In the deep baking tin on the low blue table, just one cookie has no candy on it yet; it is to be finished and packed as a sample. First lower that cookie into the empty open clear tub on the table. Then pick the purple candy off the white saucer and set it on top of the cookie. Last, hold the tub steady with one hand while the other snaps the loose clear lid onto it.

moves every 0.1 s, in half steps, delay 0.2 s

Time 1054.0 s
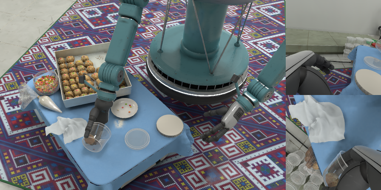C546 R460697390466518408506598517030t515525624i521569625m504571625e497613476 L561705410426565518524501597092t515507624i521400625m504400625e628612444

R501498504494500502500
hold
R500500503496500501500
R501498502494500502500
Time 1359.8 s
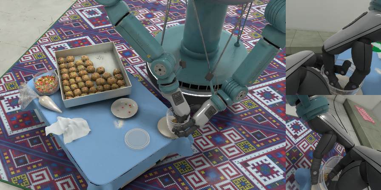C546 R536702417498598522550520416000t515537624i516558625m506543573e478603457 L537704413427565523530500595069t515495624i521411625m504412626e609613443

Rm500505505
hold
hold
R500500500500502500500
Rm500506504
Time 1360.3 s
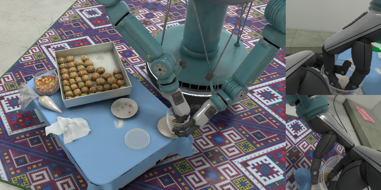C546 R536702417498598522550520416000t515537624i516558625m506543574e478603457 L537704413427565523530500595069t515495624i521411625m504412626e609613443

R500498500500504500500
R500498500500504500500
R500498500500504500500t504482502
R500498497m499505505
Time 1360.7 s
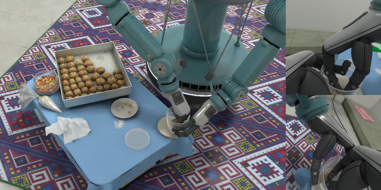C546 R536701417499598522549520415000t515537624i516558625m507544573e478604458 L537704413427565523531500595068t515495624i522411625m504412626e609613443

R500498497500504500500t504481502
hold
Rm500504506
L500502500
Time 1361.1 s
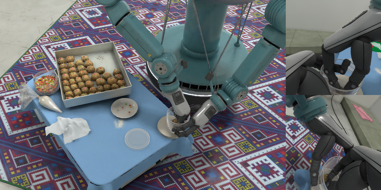C546 R536701416499598522547519414000t515537624i516558625m506544573e478604458 L537704413428565523531500595068t515495624i522411625m504412626e609613443

Rt504482503
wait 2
Rt504483502
Rm500505504
R498502501
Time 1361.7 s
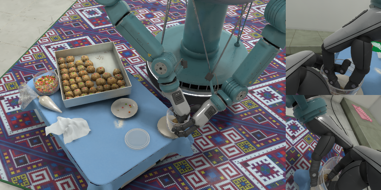C546 R536701417500598521547519414000t515536624i516558625m506544573e478604459 L537704413428565524531500595068t515495624i522411625m504412626e609613443

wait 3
R498500501503504500500
Rm499504504
R498500501501506502500
hold
R500498503
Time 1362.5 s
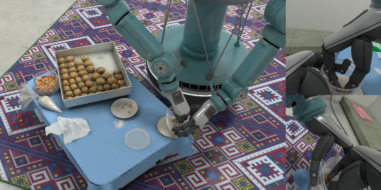C546 R536701417500598522546520413000t515536624i516558625m506544573e478604459 L537704413428565524531500595068t516495624i522411625m504412626e609613443

R500498503502502499500
hold
hold
R500498500500502500500
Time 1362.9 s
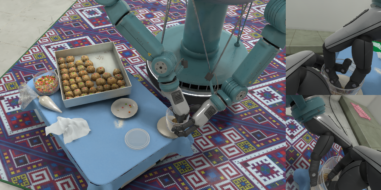C546 R536701417500598522544520413000t515536624i516558625m506544573e477604460 L537704413428565524531500595068t516495624i522411625m504413626e609613443

Rt505483502
Rm501504504
hold
Rt504483503
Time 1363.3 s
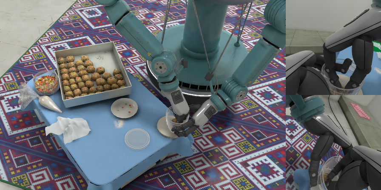C546 R535701417500598522544520412000t516537624i516558625m506544573e477604460 L537704413428565524531500595068t516495624i522411625m504413626e609613443

Rt504483503
hold
R502498499502504499500
Lt499489500i498509500m501500500
Rt504484502 L502502499
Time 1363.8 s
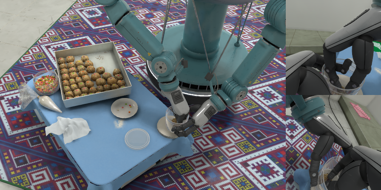C546 R536701417500598522544520412000t516536624i516558625m507544573e477604460 L537704413428565524531500595068t516495624i522411625m504413626e609613443

R502498499500502500500
R502498499500504500500m499503504 Lt499489500m500501499
hold
Rt504483502
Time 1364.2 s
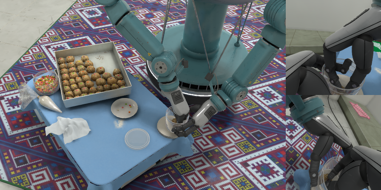C546 R536701417500598522543520412000t515536624i516558625m507544573e478605460 L537704413428565524531500595068t516495624i521411625m505413626e608613443

R500498500500502500500 L500502500
hold
R501500502
Rm500504503
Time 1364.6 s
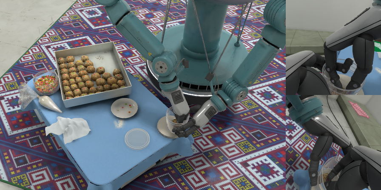C546 R536700417501598522542520411001t515535625i516558625m506543574e477605460 L537704413427565523531500595068t515495624i521411625m504413625e608613443

hold
Rt504486502
hold
Rt503486502
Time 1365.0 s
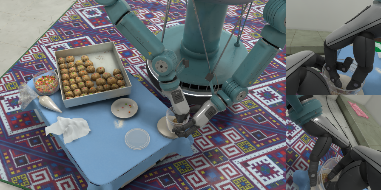C546 R536700417501598522541519411002t515534625i516558625m506544573e477605461 L537704413427565523531500595068t514495624i521411625m504413625e608613443

hold
Rt501501501i500496500m500501502
Rt500505500m500500502
Rt500506500i500495500m500500501
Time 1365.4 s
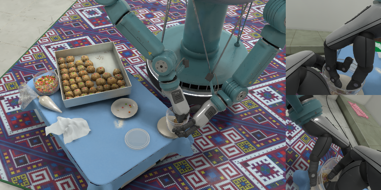C546 R536700417501598522541519411002t515534625i516558625m506544573e477605461 L537704413427565523531500595068t514495624i521411625m504413625e608613443

Rt500507500i501495500
Rt500508498i501493498
Rt502521491i504480491m500500497
Rt504529485i506471485
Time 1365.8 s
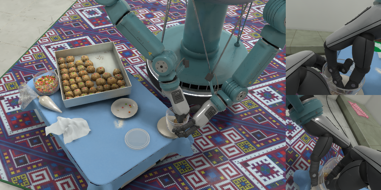C546 R536700417501598522541520411000t515540625i516553626m506544574e477605461 L537704413427565523530500595067t514495624i521411625m504413625e608613443

Rt502521491i504480491m500500497
Rt501511496i502488496m500500497
Rt501502499i501497499m500500497
Rt501501499i501498499m500500497
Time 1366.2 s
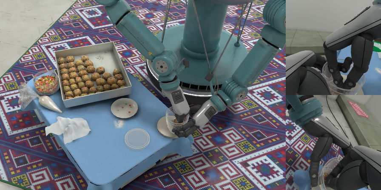C546 R536700417501598522541520411000t514543624i517551625m506544571e477605461 L537704413427565523530500595067t514495624i521411625m504413625e608613443

Rm500500497
hold
Rm500500499 Lt502490500m499501501
R500498500
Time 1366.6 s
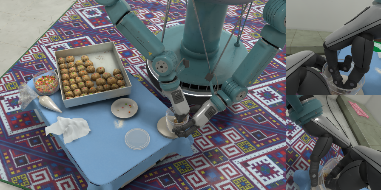C546 R536700417501598522541520411000t515541624i517552625m506544567e477605461 L537704413427565523530500595067t514495624i521411625m504413625e608613443

R500496500m500500501
R499494498
R499494498
R500492500
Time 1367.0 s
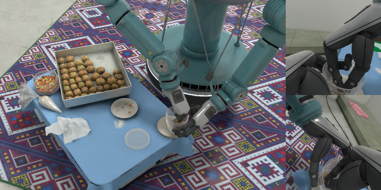C546 R536700417501598522541520411000t515541624i517552625m506544567e477605460 L537704413427565523530501595067t515495624i521411625m504413626e608613443

R500490500
R499488498
R500486497
R502484499
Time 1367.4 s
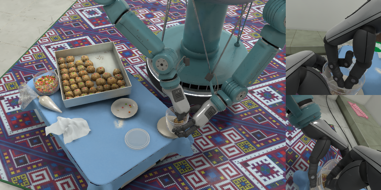C546 R536698417501598522541520411000t515541624i517552625m506544568e475604461 L537704413427565523530501595067t515495624i521411625m503413626e608613443

R502482499 Lt500490500m501501500
R502482499
R502480499
R500480500
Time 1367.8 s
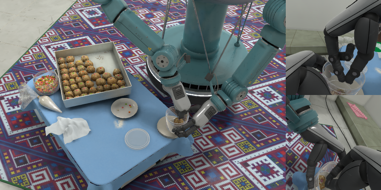C546 R536694416501598522541520411000t515541624i517552625m506544568e473603460 L537704413427565523530501595067t515495624i521411625m504413626e608613443

R499482498
R502486499
R500490500
R500494500
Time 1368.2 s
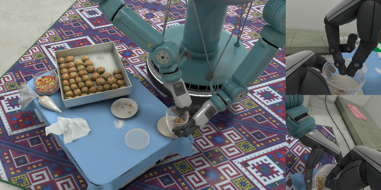C546 R536690416501598522541520411000t515541624i517552625m506544568e471602460 L537704413427565523530501595067t515495624i521411625m504413626e608613443

R499496498
hold
R500500500
hold
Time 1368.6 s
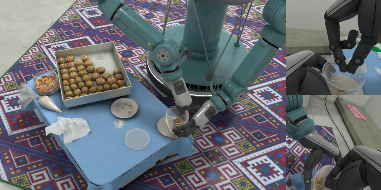C546 R536689416501598522541520411000t515541624i517552625m506544568e471602460 L537704413427565523530501595067t515495624i521411625m504413626e608613443

hold
R490498497498502501500
R480494493496504501500 Lt500492500i499507500
R462488486493510500500e473490507 Lt500493500i500506500m500500499
R449486481493514500500 Lt500494500i500505500m500499500
R438490476491518501500t500502499 Lt499495500
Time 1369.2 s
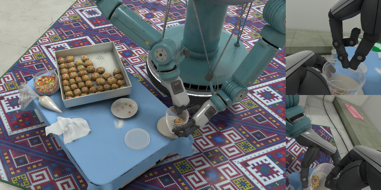C546 R532688414501598519538517409000t515541624i517552625m506544568e468601461 L537704413427565523530500595068t515495624i521411625m504413626e607613443

R432498475490520503500
R434510474488522504500 Lt500496500i500505500
R436522473488522504500
R438532473490524503500
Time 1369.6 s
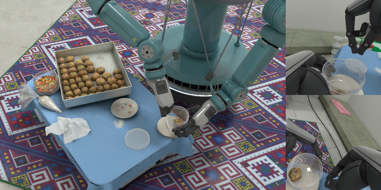C546 R518687409502599512524511404000t515540624i517552625m506544568e462600466 L537704413427565523530500595069t514495624i521411625m504412626e607612443

R441538476490524503500
R446538477490524503500
R452534478490522503500
R464526484492516503500
